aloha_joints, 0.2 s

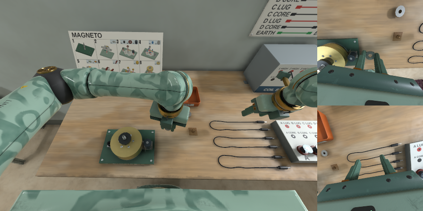R joints 79 84 -86 130 92 -84 -106, 394 -362 122, 26 0 -97, -1 -100 0, 56. L joints 80 8 -88 109 112 -116 -57, 343 -34 112, 1 -2 -100, -27 -96 1, 25. Torso joints 333. Base. Head 0 55. Camera 140 0 538, 57 0 -82, 0 -100 0
[1.398, 0.142, -1.533, 1.910, 1.954, -2.023, -0.991, 0.23, 1.387, 1.461, -1.504, 2.264, 1.611, -1.466, -1.843, 0.51, 0.333, 0.000, 0.000, 0.000, 0.000, 0.962]

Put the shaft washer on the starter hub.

[1.446, 0.283, -1.537, 2.074, 2.016, -2.025, -0.962, 0.14, 1.388, 1.460, -1.504, 2.264, 1.611, -1.469, -1.841, 0.51, 0.333, 0.000, 0.000, 0.000, 0.001, 0.961]
